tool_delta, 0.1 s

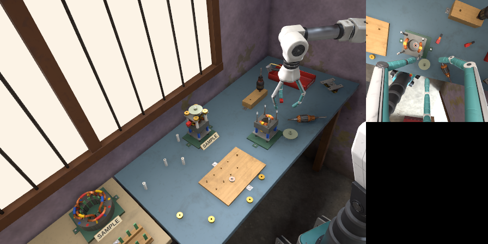R 333 811 920, -1 100 6, 87 -2 50, 72, tips 0 -42 200, 37 21 199, -37 22 199. Base. Camera 1004, -10 68 73, 99 15 0

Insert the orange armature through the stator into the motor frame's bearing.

R481566521508501521479t500513500i490494500m510494500 B500500500
